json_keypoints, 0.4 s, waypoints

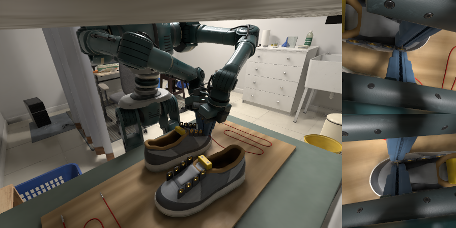R 393 41 92, 50 -25 -83, 8 -94 33, 2. L 427 40 90, -24 -6 -97, -2 100 -5, 3. Base. Camera 832 -354 447, -77 46 -45, 53 85 -6
{"right": {"points": [333.3, 70.2, 191.4, 392.0, 51.4, 87.9, 393.9, 30.2, 95.2]}, "left": {"points": [455.6, 47.2, 206.7, 427.2, 51.7, 89.6, 427.7, 29.1, 90.8]}, "base": [0.0, 0.0, 0.000]}

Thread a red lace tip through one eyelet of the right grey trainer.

{"right": {"points": [333.6, 70.9, 191.5, 392.2, 50.2, 88.3, 393.7, 31.4, 94.9]}, "left": {"points": [455.6, 47.1, 206.7, 427.1, 56.5, 89.4, 427.8, 23.9, 91.2]}, "base": [0.1, -0.1, 0.000]}
